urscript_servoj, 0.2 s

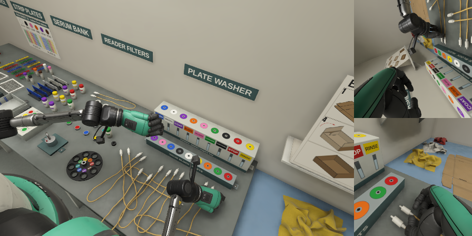R joints -2 15 -13 108 -27 -80 108, 463 -287 3, 47 9 -88, 16 -99 -1, 6, tips 18 32 106, 18 62 108, 6 44 74, -10 40 66, -21 39 60. L joints 39 41 -54 122 36 -32 -58, 485 -31 240, 91 -24 -33, 25 97 -1, 6, tips 17 -32 106, 18 -62 108, 6 -44 74, -10 -40 66, -21 -39 59. Torso joints 353. Base. Camera 77 -306 754, 63 32 -70, 51 -86 7
servoj([-0.0436, 0.2628, -0.2257, 1.8857, -0.4637, -1.4020, 1.8804]) # right
rq_move(238) # right
set_thumb([0.018, 0.032, 0.106]) # right
set_index([0.018, 0.062, 0.108]) # right
set_middle([0.006, 0.044, 0.074]) # right
set_ring([-0.010, 0.040, 0.066]) # right
set_little([-0.021, 0.039, 0.060]) # right
servoj([0.6765, 0.7076, -0.9394, 2.1338, 0.6207, -0.5659, -1.0108]) # left
rq_move(239) # left
set_thumb([0.017, -0.032, 0.106]) # left
set_index([0.018, -0.062, 0.108]) # left
set_middle([0.006, -0.044, 0.074]) # left
set_ring([-0.010, -0.040, 0.066]) # left
set_little([-0.021, -0.039, 0.059]) # left
set_torso([0.353])
set_base([0.000, 0.000, 0.0000])

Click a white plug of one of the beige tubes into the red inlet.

servoj([-0.0469, 0.2601, -0.2277, 1.8697, -0.4692, -1.3865, 1.8908]) # right
set_thumb([0.018, 0.031, 0.106]) # right
set_index([0.017, 0.062, 0.108]) # right
set_middle([0.006, 0.044, 0.075]) # right
set_ring([-0.009, 0.040, 0.066]) # right
set_thumb([0.018, -0.032, 0.106]) # left
set_index([0.018, -0.062, 0.107]) # left
set_ring([-0.010, -0.039, 0.066]) # left
set_base([0.000, 0.000, -0.0001])
